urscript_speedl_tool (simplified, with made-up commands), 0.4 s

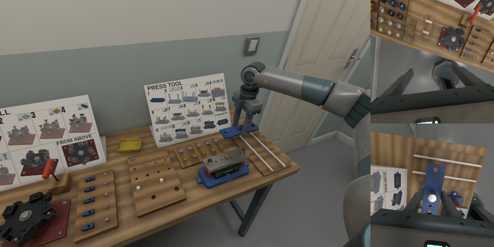R 247 490 602, 0 100 1, 35 1 -94, 56. L -502 296 64, 0 100 -1, 68 0 74, 128. Base. Camera 1421, 0 61 79, 100 0 0

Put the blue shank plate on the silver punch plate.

right: speedl(in_tool([-0.158, 0.134, -0.082, -0.01, 0.00, -0.02]), a=5)
right: rq_move(164)
left: speedl(in_tool([0.000, -0.001, 0.000, 0.00, 0.00, 0.00]), a=5)
left: rq_move(0)
set_base([0.000, 0.000, 0.000])
